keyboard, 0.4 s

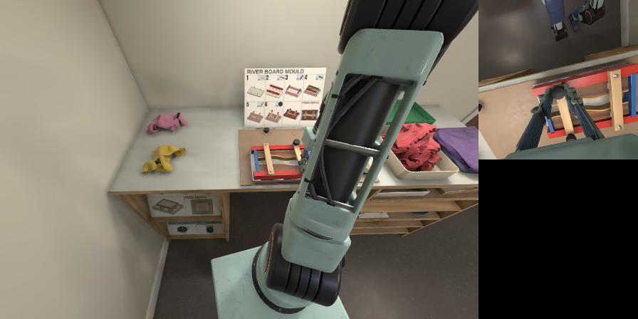R 271 569 436, 1 100 0, -100 1 -6, 28. Base. Camera 669, 0 77 64, 100 0 0

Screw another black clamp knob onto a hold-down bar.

> i1 e51 x9
